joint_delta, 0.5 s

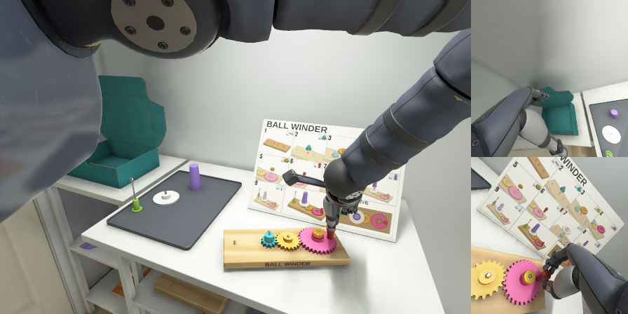R joints 47 93 -108 111 -16 -37 121, 329 -526 84, 6 -8 -99, 91 -40 9, 14, tips 15 32 124, 24 61 126, 7 60 125, -10 43 56, -22 42 51. L joints 104 17 -72 81 66 -96 59, 609 32 549, 0 0 -100, -100 0 0, 96, tips 15 12 123, 21 -106 124, 4 -106 125, -13 -107 122, -28 -104 102. Torso joints 834. Camera -181 -282 476, 92 -1 -39, -1 -100 0

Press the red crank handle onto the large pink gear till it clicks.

R490471492468479501532487t503529488i498485494m499486493r500500500l500500500 L500491497486498502496500
